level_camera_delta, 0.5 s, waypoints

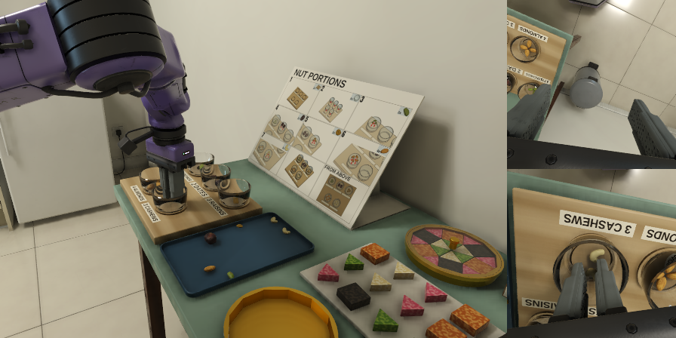R -161 367 682, 0 100 0, -79 0 62, 15. L -351 110 891, 0 100 0, -68 0 73, 94. Base. Camera 413, 1 41 91, 100 -3 0

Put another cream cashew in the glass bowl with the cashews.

R500494500500500500515 L500500500 B500500500
